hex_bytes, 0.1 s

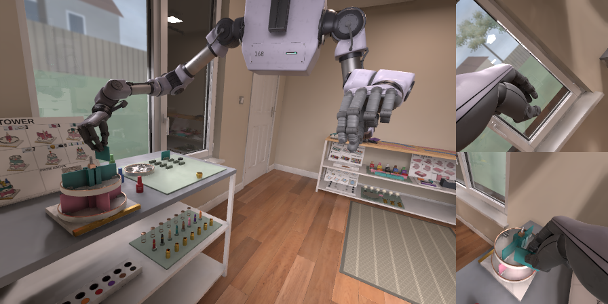R -432 198 724, 33 92 -20, -29 -10 -95, 0, tips 15 39 124, 21 52 126, 5 51 125, -12 43 56, -28 40 50. L 221 54 366, -32 82 -47, 69 54 48, 15, tips 15 -32 125, 22 -62 125, 5 -62 126, -11 -40 66, -27 -38 59. Base. Camera 390, 2 24 97, 100 -8 0

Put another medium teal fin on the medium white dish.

8358EF7F87BA7F489AFFF800800800800800800800803813800800800800800800800800800800800800D95800800800800800800800800800800800800800800800800800800
